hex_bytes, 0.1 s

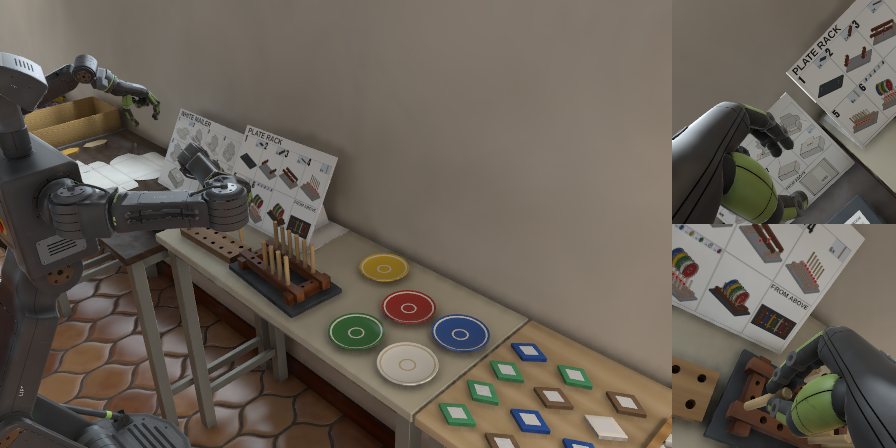R -300 816 1526, 0 100 1, 83 -1 56, 3, tips 16 36 124, 24 51 125, 6 57 125, -10 41 59, -22 40 53. L -610 651 1845, 16 98 8, -86 18 -48, 44, tips 15 -17 124, 24 -76 126, 6 -76 125, -10 -40 66, -22 -39 59. Base. Camera 998, -2 49 87, 100 3 0

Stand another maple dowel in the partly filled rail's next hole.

6EE80E81280B7FE7B7FEB8008008008008008008008008008008008008008008008008008008008008008AB800800800800800800800800800800800800800800800800800800
